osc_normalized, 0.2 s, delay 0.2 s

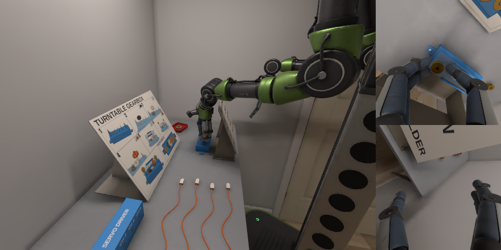R 356 -146 172, 68 19 -71, 68 18 71, 126, tips 0 -75 146, 12 74 147, -12 74 147. L 401 160 84, 0 0 -100, 87 -49 0, 29, tips 0 23 146, 12 -23 147, -12 -22 147. Base. Camera -22 749 443, 61 -69 -39, -75 -66 1

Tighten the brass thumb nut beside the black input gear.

[0.000, 0.000, 0.000, 0.000, 0.000, 0.000, -1.00, 0.000, 0.000, 0.000, 0.000, 0.000, 0.000, 0.000, 0.000, 0.000, 0.000, 0.000, 0.000, 0.000, 0.000, 0.000, 0.73, 0.000, -0.018, 0.000, 0.000, 0.013, 0.000, 0.000, 0.013, 0.000, 0.000, 0.000, 0.000]
